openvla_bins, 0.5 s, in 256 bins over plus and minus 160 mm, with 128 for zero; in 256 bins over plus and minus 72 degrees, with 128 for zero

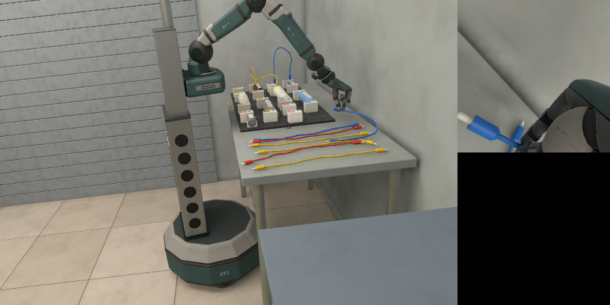R 504 -198 1586, 8 97 21, 100 -7 -7, 0, tips 15 36 126, 17 52 126, 7 45 63. Base. Camera 1371, -10 -92 -39

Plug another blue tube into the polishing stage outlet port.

131 158 141 128 128 128 0 125 94 142 122 162 144 128 127 133 128 128 128
